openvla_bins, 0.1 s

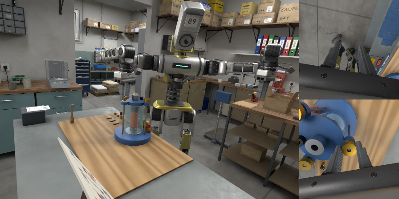R -120 -14 825, -9 96 26, -53 18 -83, 28. L 544 -23 837, -9 96 26, -81 9 -59, 37. Base. Camera 1301, 9 -96 -26

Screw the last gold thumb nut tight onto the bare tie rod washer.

128 128 128 132 89 118 100 128 128 128 128 128 128 86 128 128 128
